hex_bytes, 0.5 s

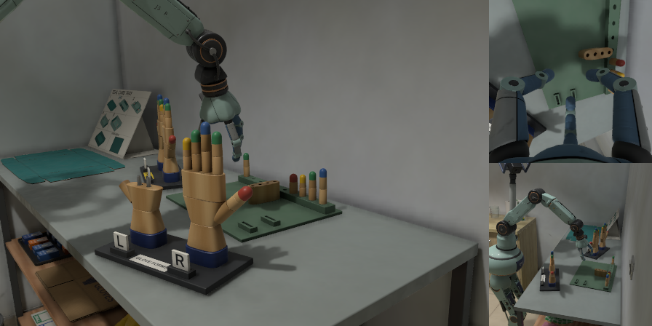R -45 207 1041, 15 95 27, 99 -12 -9, 56, tips 0 -37 147, 31 18 146, -31 18 147. Base. Camera 372, -1 22 97, 100 3 0

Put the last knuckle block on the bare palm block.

AF5A7CBFC7E45EA6FCA0D80081280782C82080F7C681C80F800800800
